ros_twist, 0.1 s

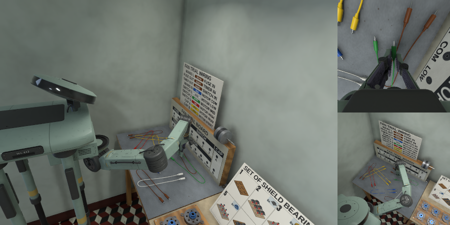R 738 -16 49, -1 3 -100, 96 27 0, 10. Base. Camera 185 -874 867, 40 79 -46, 90 -42 7

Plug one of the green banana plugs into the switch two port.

twist: {linear: {x: -0.027, y: -0.034, z: 0.110}, angular: {x: 0.01, y: -0.02, z: 1.37}}
gripper: {position: 0.000}
cmd_vel: {linear: {x: 0.000, y: 0.000}, angular: {z: 0.00}}
